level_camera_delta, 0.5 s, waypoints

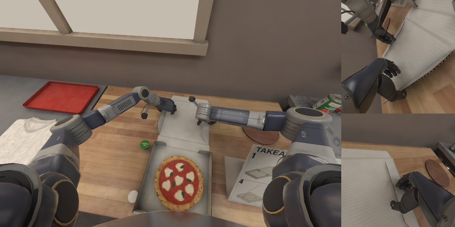R 194 623 391, -16 98 6, 83 10 55, 44, tips 15 18 124, 21 76 125, 4 76 125, -13 77 121, -28 79 109. L -22 613 458, 5 94 34, -99 -1 16, 51, tips 14 -9 124, 21 -76 125, 4 -76 125, -12 -77 122, -28 -78 109. Base. Head 0 54. Camera 648, 0 81 59, 100 0 0

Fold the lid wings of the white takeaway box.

R498505499499500502501t500501500i500500500m501500501r500500500l500500500 L538503489499503496487t502487500i500500500m500501500r500500500l500500500 B500500500
